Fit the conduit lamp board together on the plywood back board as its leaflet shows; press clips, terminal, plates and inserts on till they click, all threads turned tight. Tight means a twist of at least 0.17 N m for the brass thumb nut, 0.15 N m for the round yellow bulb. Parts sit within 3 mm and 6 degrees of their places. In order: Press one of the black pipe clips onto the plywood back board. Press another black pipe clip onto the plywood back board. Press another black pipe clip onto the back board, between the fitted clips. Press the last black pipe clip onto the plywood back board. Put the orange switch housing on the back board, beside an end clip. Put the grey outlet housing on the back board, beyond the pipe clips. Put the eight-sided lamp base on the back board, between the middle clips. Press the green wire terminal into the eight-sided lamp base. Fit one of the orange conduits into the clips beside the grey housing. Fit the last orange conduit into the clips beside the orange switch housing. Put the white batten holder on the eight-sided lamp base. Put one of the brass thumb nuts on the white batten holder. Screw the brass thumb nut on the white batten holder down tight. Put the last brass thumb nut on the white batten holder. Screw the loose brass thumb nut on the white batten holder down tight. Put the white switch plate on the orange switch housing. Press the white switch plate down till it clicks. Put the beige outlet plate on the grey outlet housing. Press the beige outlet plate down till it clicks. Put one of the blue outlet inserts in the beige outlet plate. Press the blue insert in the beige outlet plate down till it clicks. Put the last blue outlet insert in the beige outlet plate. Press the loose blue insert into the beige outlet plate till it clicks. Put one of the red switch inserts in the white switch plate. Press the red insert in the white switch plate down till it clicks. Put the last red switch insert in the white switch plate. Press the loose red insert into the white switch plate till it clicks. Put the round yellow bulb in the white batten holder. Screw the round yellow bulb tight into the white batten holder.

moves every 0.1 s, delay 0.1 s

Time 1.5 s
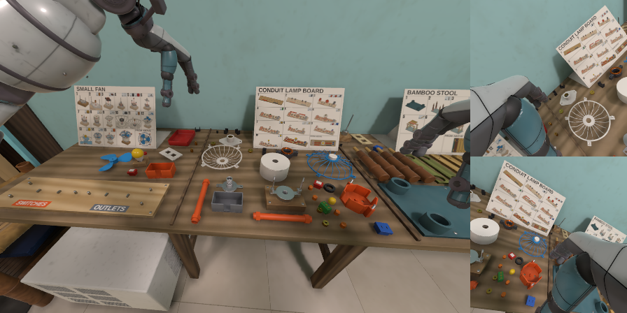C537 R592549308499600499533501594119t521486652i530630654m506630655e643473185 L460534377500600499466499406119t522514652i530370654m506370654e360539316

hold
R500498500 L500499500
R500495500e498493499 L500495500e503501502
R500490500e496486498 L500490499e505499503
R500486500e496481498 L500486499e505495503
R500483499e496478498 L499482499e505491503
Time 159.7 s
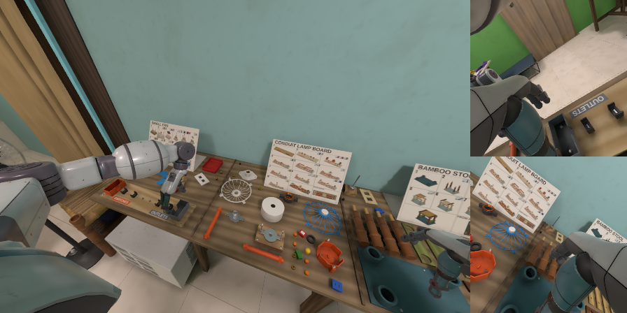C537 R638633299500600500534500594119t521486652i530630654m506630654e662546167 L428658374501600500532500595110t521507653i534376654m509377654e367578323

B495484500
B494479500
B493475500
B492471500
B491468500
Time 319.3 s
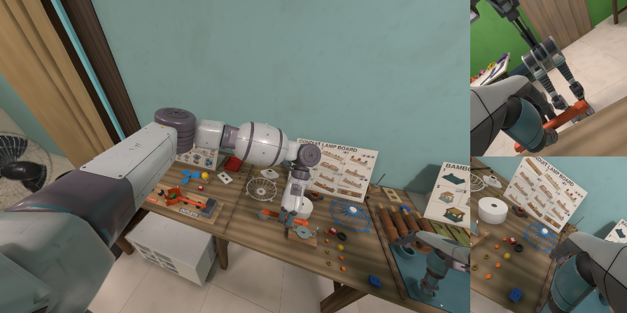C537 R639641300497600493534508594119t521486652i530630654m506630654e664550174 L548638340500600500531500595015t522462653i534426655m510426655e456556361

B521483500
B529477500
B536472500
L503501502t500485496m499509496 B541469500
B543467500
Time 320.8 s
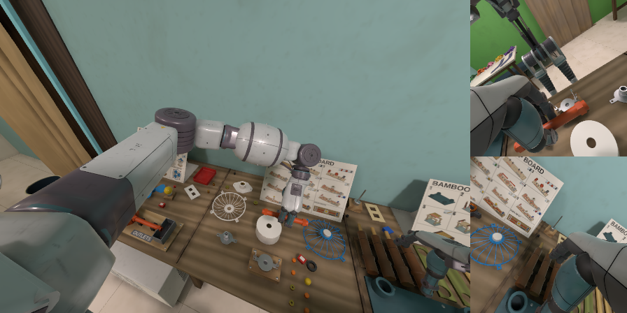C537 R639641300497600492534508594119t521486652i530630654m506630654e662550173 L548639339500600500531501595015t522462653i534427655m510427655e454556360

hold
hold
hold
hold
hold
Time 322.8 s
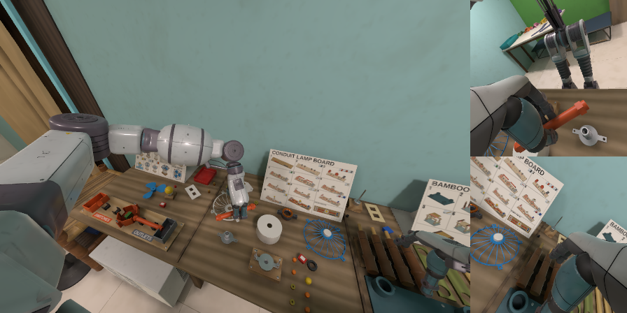C537 R639641300497600493534508594119t521486652i530630654m506630654e663550174 L497643349499600500458500591015t522462653i534427655m510427655e386555344

L454505508500482500500e452498467
L454504509501481500500e455497465
L454505508500481500500e458498464
L454503508500481500500e461497463
L454504508500482500500e464497462
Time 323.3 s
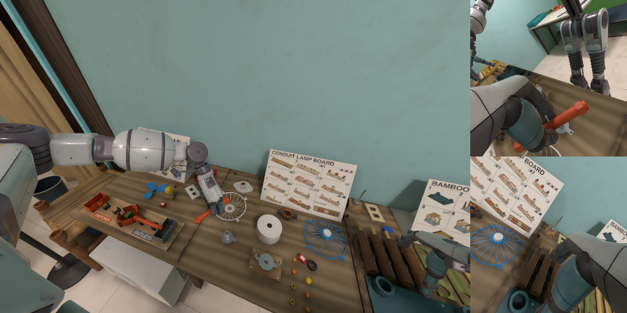C537 R639641301497600493534508594119t521486652i530630654m506630654e663550174 L471646354500600500429500570015t522462653i534427655m510427655e362553325

L454504508500482500500e466497461
L455504508501481500500e469495461
L454505508500481501500
L454503509500481501500
L454504508501481500500
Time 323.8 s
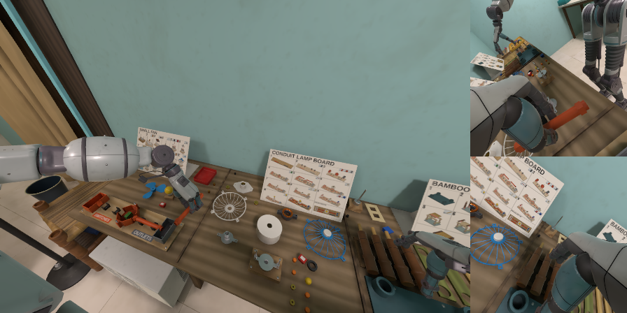C537 R639641300497600493534508594119t521486652i530630654m506630654e663549174 L449648357499600500410499544015t522462653i534427655m510427655e348551307

L454505508501482500500
L454504508500482500500t499485495i499505498m499509495
L454504508500481500500
L454504508501481501500
L454504508501481501500
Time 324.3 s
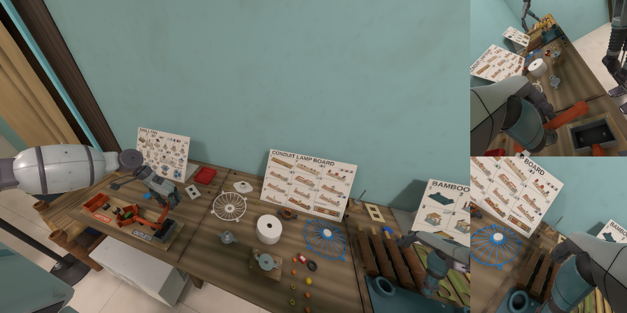C537 R639641300497600493534508594119t521486652i530630654m506630654e663549174 L421650363499600500400499506015t521462653i534427654m509427654e336549284

L454504508501481500500
L455504508501482500500
L454505508501482500500e493498476
L454504508501481500500e494500477
L454504508501481500500e495500479
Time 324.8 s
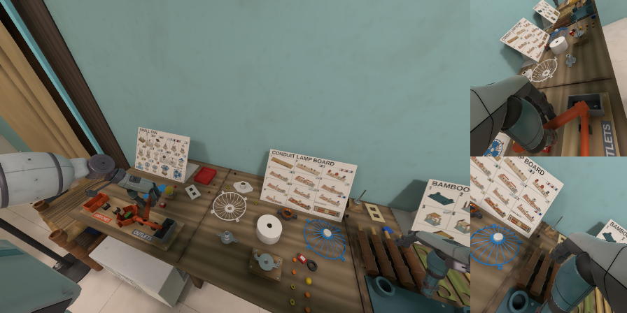C537 R639641301497600493534508594119t521486652i530630654m506630654e663550174 L396653368499600500405499470015t521462653i534427654m509427653e331547270

L454505507500481501500
L455504509501481501500
L455504508501481501500
L454504507501482500500
L454504508501482500500
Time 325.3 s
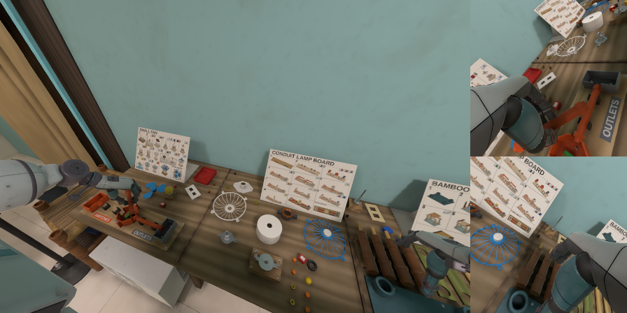C537 R639641300497600493534508594119t521486652i530630654m506630654e663550174 L373655371499600500419499441015t521462653i534427654m509427653e330546263

L454504508501481501500
L455505508501481501500
L455505508501481500500e499501495
L456506508501481500500e500500498
L464513507501483501500e501499504
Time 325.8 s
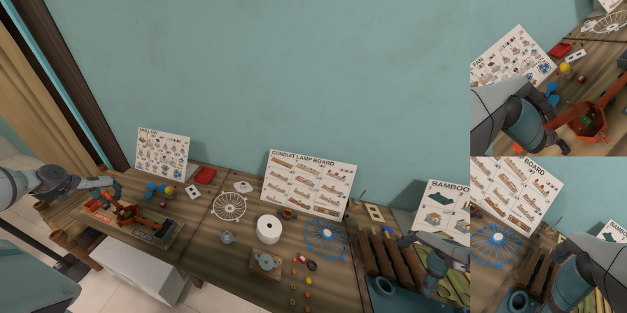C537 R639641300497600493534508594119t521486652i530630654m506630654e663550174 L348658376499600500445500416015t521462653i534427654m509427653e329545259

L474523504500485501500e502500510
L487523504501490501500e501504511
L497522501500495501500
L501512500
L501506498500500501500
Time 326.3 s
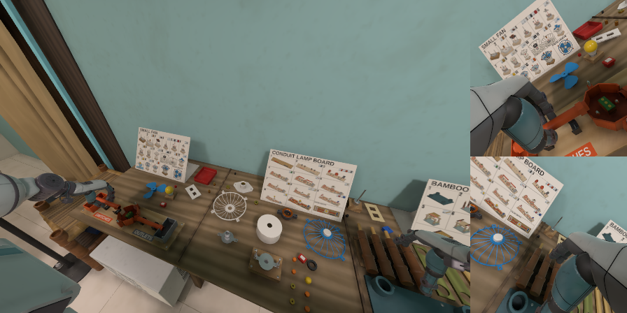C537 R639641301497600493534508594119t521486652i530630654m506630654e663551175 L336669379499600500466500406015t521462653i534427654m509427653e331547265

hold
hold
L502502499500500499500
L503503500499500498500
L501503501
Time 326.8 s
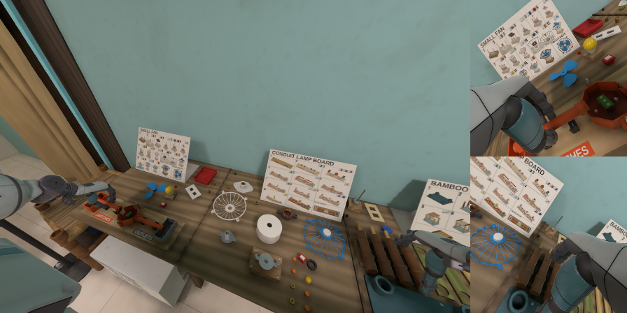C537 R639642301497600493534508594119t521486652i530630654m506630654e663551175 L337669379499600501466500406015t521462653i534427654m509427653e330547265

L500503502
L499504502
L499505503
L500505502
L500504500
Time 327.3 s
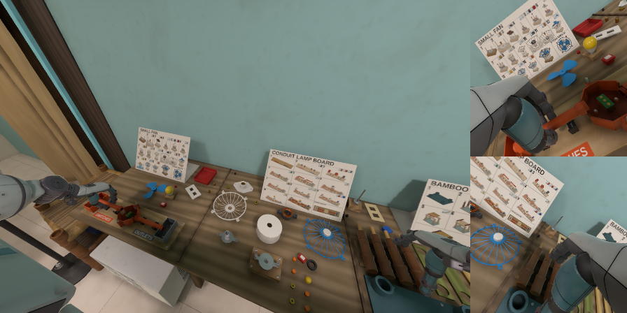C537 R639642301497600493534508594119t521486652i530630654m506630654e663551175 L337671380500600500466500406015t521462653i534427654m509427653e331548267

L500502500
hold
L501500500
hold
L500501500
L500506500
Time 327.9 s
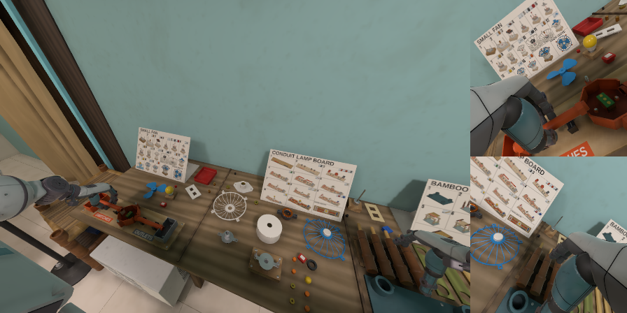C537 R639642301497600493534508594119t521486652i530630654m506630654e663551174 L337673380500600500466500406015t521462653i533427654m509427653e331549268

L500511500
L500514499
L500514500
L500511500
L501508500
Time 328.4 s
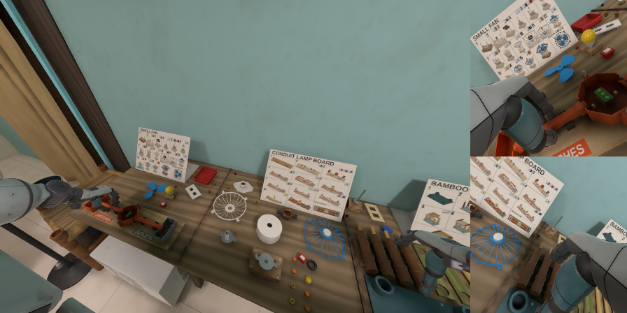C537 R639642301497600493534508594119t521486652i530630654m506630654e663551174 L337679380500600500466500406015t521462653i533427654m509427653e332551271

L500505499
hold
hold
hold
Lt500488497i500503499m499506498
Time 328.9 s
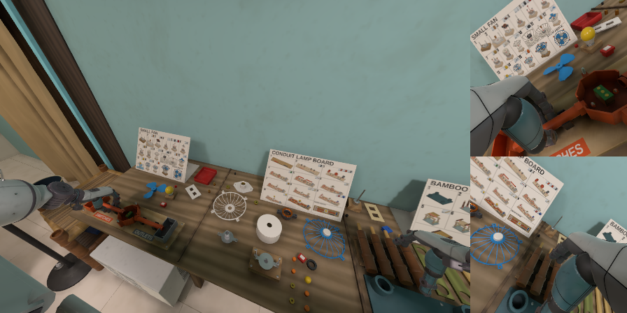C537 R639642301497600493534508594119t521486652i530630654m506630654e663551175 L336680380500600500466500406014t521462653i533427654m509428653e332551272

Lt500496500i500501500m500502500
Lt500501500i500499500m500499500
hold
Lt500501500i500499500
Lt500501500i500499500m500499500
Lt500503500i500497500m500497500
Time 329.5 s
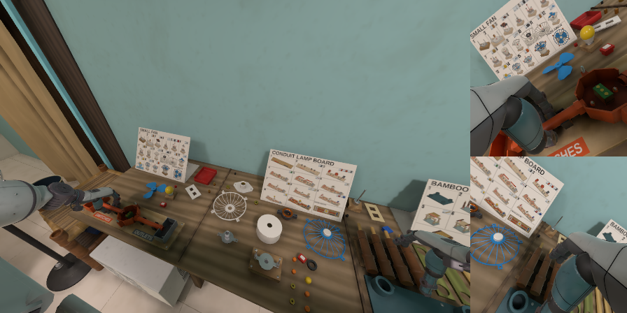C537 R639641301497600493534508594119t521486652i530630654m506630654e663550174 L337681380500600500466500406017t521464653i534426654m509426653e332552272

Lt500507499i500491500m500491500
Lt501509500i500488500m500488501
Lt501511500i500486500m500486501
Lt501510501i500488501m500488501
Lt500506500
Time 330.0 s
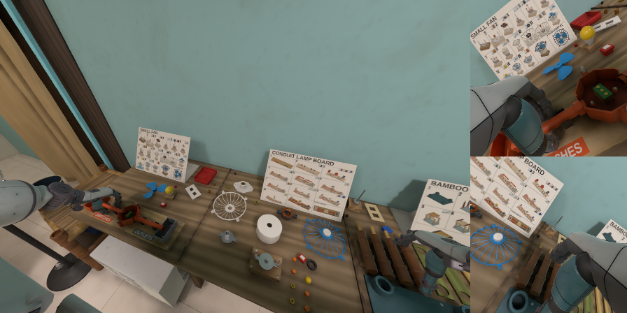C537 R639642301497600493534508594119t521486652i530630654m506630654e663551174 L337680380500600500466500406039t521473653i534414654m509414654e332552272

Lt500502500
Li500499500
L500498500
L500488500500501500500
L501476500
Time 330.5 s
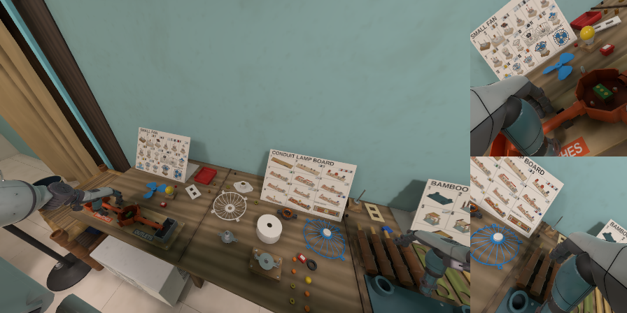C537 R639642301497600493534508594119t521486652i530630654m506630654e663551174 L337680380500600500466500406052t521479653i534406655m509406654e332551270

L506464501500504500500
L513457503500507500500
L528463508500508500500
L542475512499508499500
L551488516499509499500
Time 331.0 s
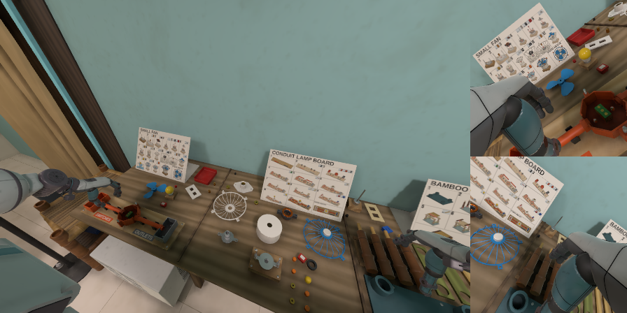C537 R639642301497600493534508594119t521486652i530630654m506630654e663551175 L345661382500600501457500410052t521479653i534406655m509406654e330546266

L553496517499509500500
L553500516500509500500
L553500515500509499500
L554500515500508499500
L554500515500508500500
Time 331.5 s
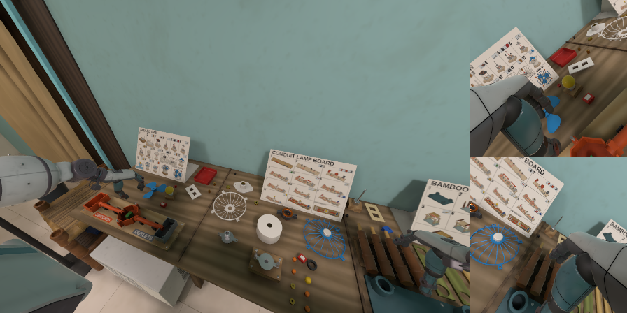C537 R639642301497600493534508594119t521486652i530630654m506630654e663551174 L374659390500600500442500418052t521479653i534406655m509406654e334547278

L554500515500509500500
L553500515500509500500
L553500515500509499500
L553500515500508499500
L553499515500508500500
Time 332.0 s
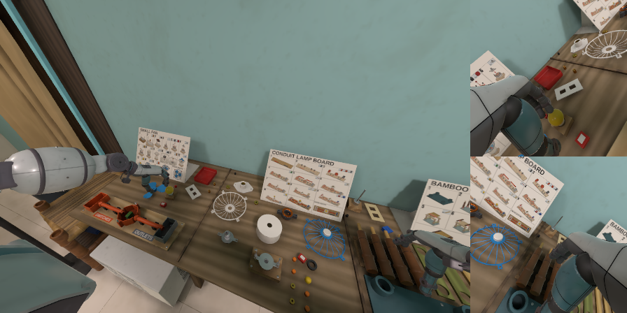C537 R639642301497600493534508594119t521486652i530630654m506630654e663551174 L401659398500600500431500428052t521479653i534406655m509406654e339551291

L554499515500509500500
L554500515501509500500e519507533
L553500516501508500500e522506535
L553500516500508500500e524506535
L553498515500509499500e526506534
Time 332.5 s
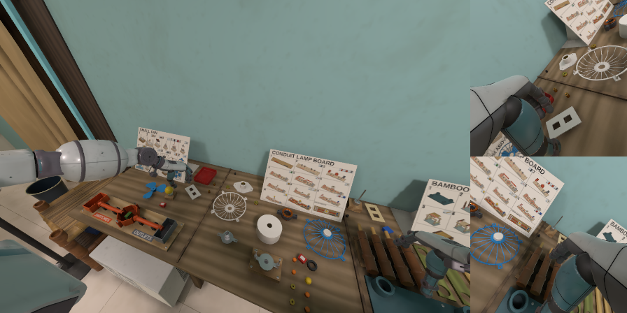C537 R639641300497600492534508594119t521486652i530630654m506630654e663550174 L430659405499600500420499440052t521479653i534406655m509406654e349555309

L553501514500509499500
L554499515501508500500
L554501514500509500500
L553500515500509500500e535507532
L553500516500508500500e537506531
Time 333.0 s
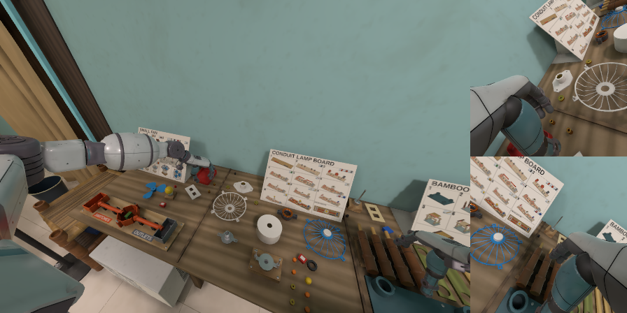C537 R639641300497600493534508594119t521486652i530630654m506630654e663550174 L462658414500600499410500456052t521479653i534406655m509406654e369560331

L553500515501508500500e538507530
L553501514501509500500e540509528
L553499515500509500500e542509526
L553498516500508500500e545509524
L551504514500508500500e546512522
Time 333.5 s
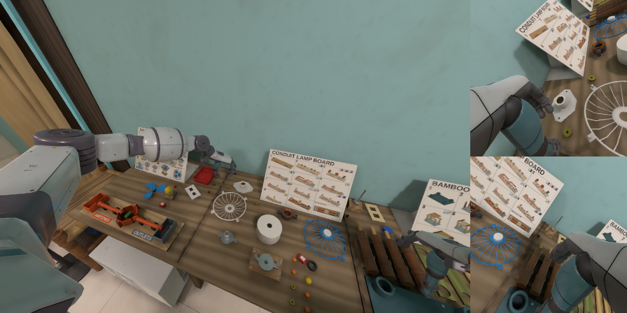C537 R639641300498600493534508594119t521486652i530630654m506630654e663550174 L488658422500600500405500470052t521479653i534406655m509406654e387563343

L545515513501508500500e545517518
L536528510501508500500e541523512
L520531505501506500500e528522506
L506526502e514517501
L499514501501501499500e505509499
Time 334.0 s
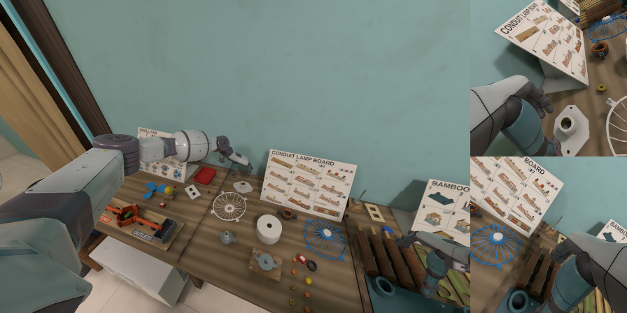C537 R639641300497600492534508594119t521486652i530630654m506630654e663550174 L509668427499600499401499484052t521479653i534406655m509406654e410573352

Le501503499
L499500500
hold
hold
hold
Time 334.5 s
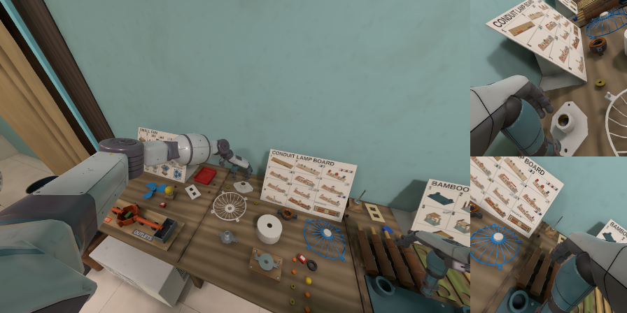C537 R639641300497600493534508594119t521486652i530630654m506630654e663550174 L510672428500600500401500485052t521479653i534406655m509406654e411576352

hold
hold
hold
L500500501
hold
hold
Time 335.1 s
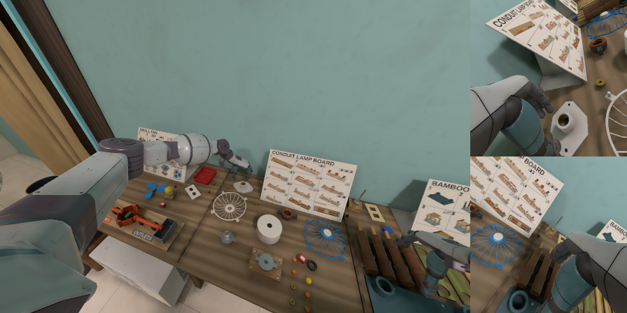C537 R639641300497600493534508594119t521486652i530630654m506630654e663550174 L510672428500600500401500485052t521479653i534406655m509406654e411576352

L504504490500501500500
L508508482
L507512483500501500500
L505513490500501500500
L503516495
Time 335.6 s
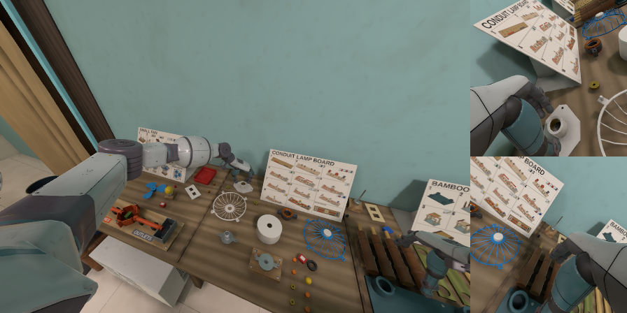C537 R639641300497600493534508594119t521486652i530630654m506630654e663550174 L512675422500600500401500487052t521479653i534406655m509406654e411578351

L501515499
L500509500
L500503500
hold
hold
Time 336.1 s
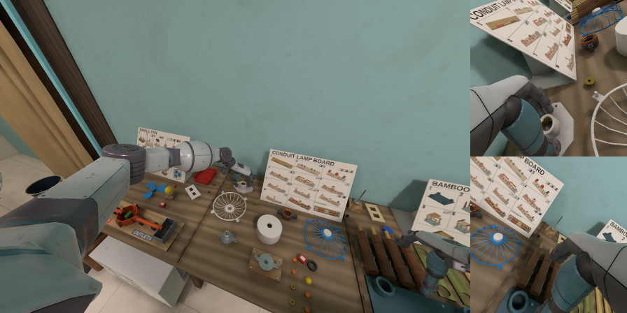C537 R639641300497600493534508594119t521486652i530630654m506630654e663550174 L513680421500600500401500487052t521479653i534406655m509406654e412581350

hold
hold
Lt500496500i500504500m500503500
Lt500495500i500506500m500505500
Lt500495500i500506500
Lt500496500i500506500m500505500
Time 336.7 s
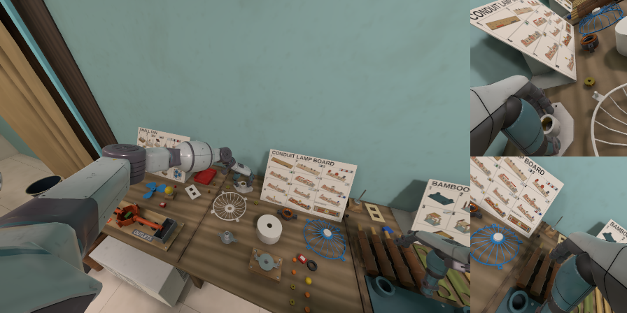C537 R639641300497600493534508594119t521486652i530630654m506630654e663550174 L513680421500600500401500487043t521474653i534411655m509410654e412581351

Lt500496500i500506500m500505500
Lt500496500i500506500m500505500
Lt500496500i500506500m500505500
Lt500501500i500501500m500505500
Lt500495499i499504499m500502499
Lt501483496i499508497m499506497
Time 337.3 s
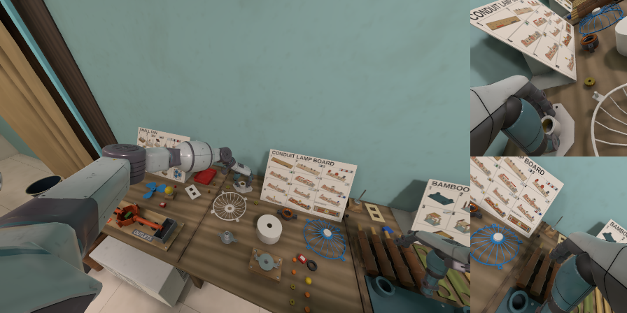C537 R639641300497600493534508594119t521486652i530630654m506630654e663550174 L513680422500600500401500487034t521472653i534418655m509417655e412581351

Lt502473493i498512496m499509496
Lm499510496
L500494500t502475493i498513496m500511496
L500485500t502475493m500512496
L500477500t503474493e495484503
L500475499e494483503
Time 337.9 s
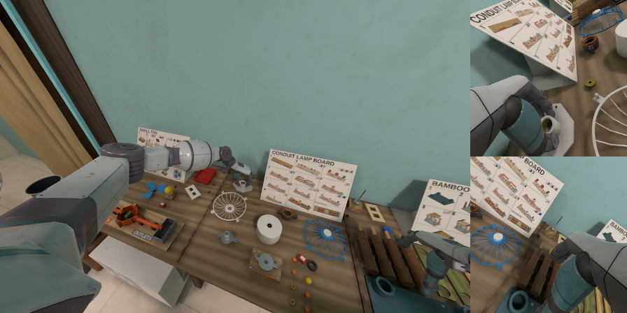C537 R639641300497600493534508594119t521486652i530630654m506630654e663550174 L513676422500600500401500487030t521469653i533419654m509417654e410577351

L500480500t503472491i498514496m499513495e496488502
hold
Lt503472492
hold
hold
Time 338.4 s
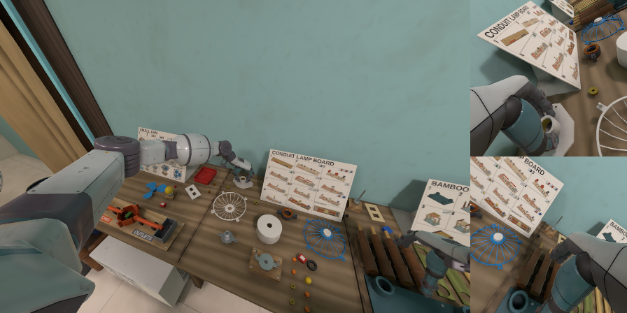C537 R639641301497600493534508594119t521486652i530630654m506630654e663550174 L513670422500600500401500487030t522468653i534419654m508417654e409574352

L499486499500497500500
L495474498500493500500
L484467494500489500500
L472470488500487500500e462469489
L460479485500486499500e455472484
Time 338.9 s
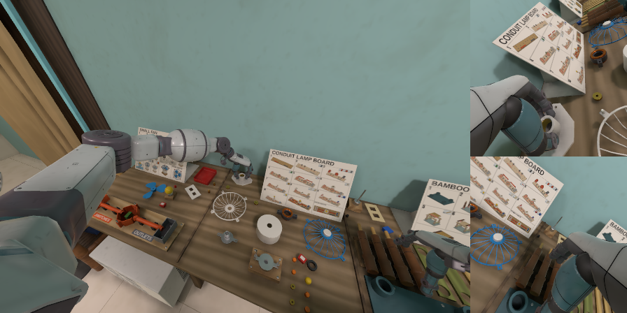C537 R639641301497600493534508594119t521486652i530630654m506630654e663550174 L508660420500600500403500475030t522468653i534419654m508417654e397563349

L453490483499486499500
L450500481499486500500
L452498482500485500500
L452499481499485500500
L451500481499486500500e462491470
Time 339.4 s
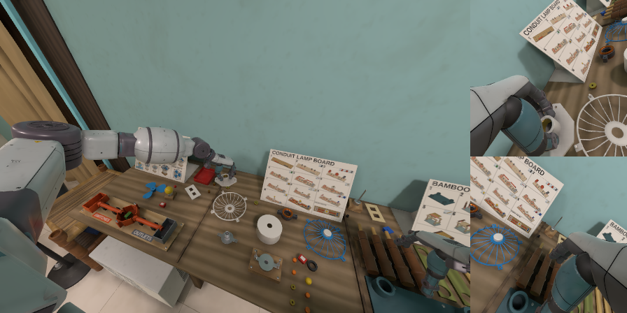C537 R639641300497600493534508594119t521486652i530630654m506630654e663549173 L485656411500600501413500451030t522468653i534419654m508417654e377556338

L451500482499486500500e464493468
L451500482499485500500e465496465
L451500482500485500500e466497463
L451500481500486500500
L452501481499486501500
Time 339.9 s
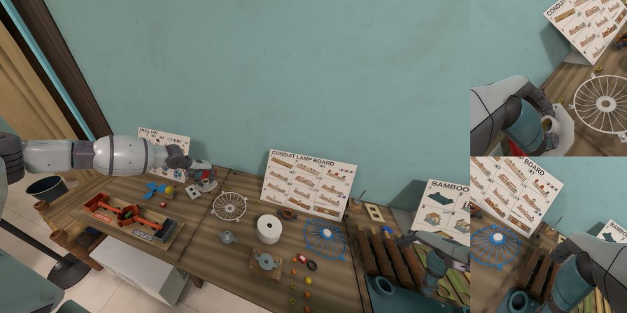C537 R639641301497600493534508594119t521486652i530630654m506630654e663550174 L458656402501600500430501429030t522468653i534419654m508417654e357553319

L452499482500485501500
L451500482500485500500t502473492
L451500482499486500500
L451500482499486500500
L451501481500485501500
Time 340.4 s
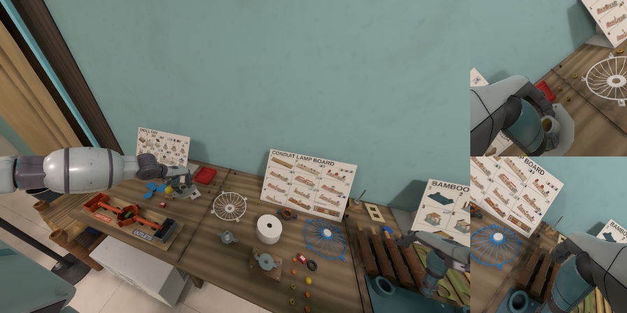C537 R639641301497600493534508594119t521486652i530630654m506630654e663550174 L431656392501600500452500412030t522468653i534419654m508417654e342552298

L451500482500485501500
L452499482500486500500
L451500482500486500500e487495462
L451500482499485500500e489496463
L451500482499485500500e491497464
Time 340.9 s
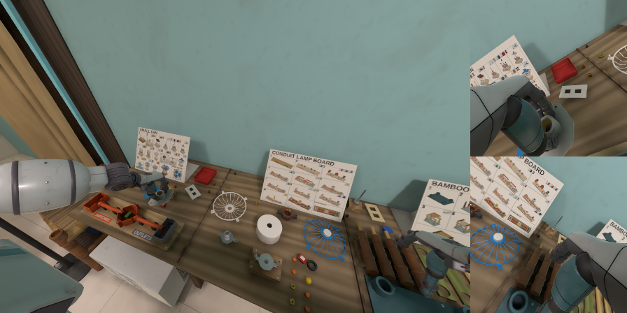C537 R639641300497600493534508594119t521486652i530630654m506630654e663550174 L404656381501600500479500402030t522468653i534419654m508417654e333548276

L451500482500485501500e492496464
L451501481500485501500e494496466
L452499482500486501500e495497466
L455501483500487501500
L462504486500488500500
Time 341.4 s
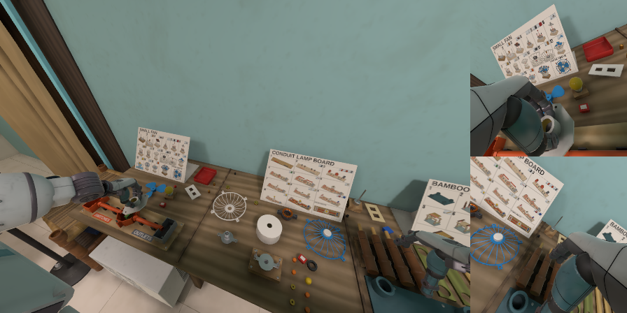C537 R639641300497600493534508594119t521486652i530630654m506630654e663549174 L374656370500600500509500400030t522468653i534419654m508417654e329545253

L478511492500492500500
L493516498
L500511501
hold
Lt501472492
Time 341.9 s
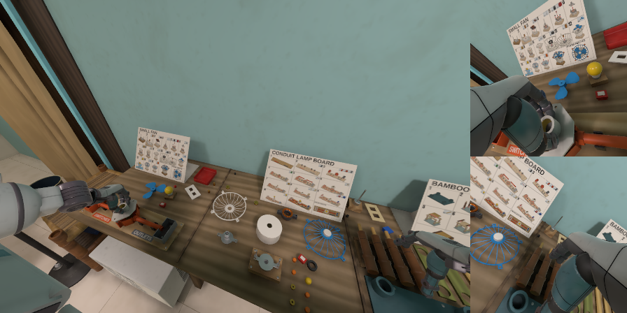C537 R639641300497600493534508594119t521486652i530630654m506630654e663549174 L366661367501600500519500402030t522468653i534419654m508417654e329546252

hold
hold
hold
L500503502500498500500
L499506503500497500500
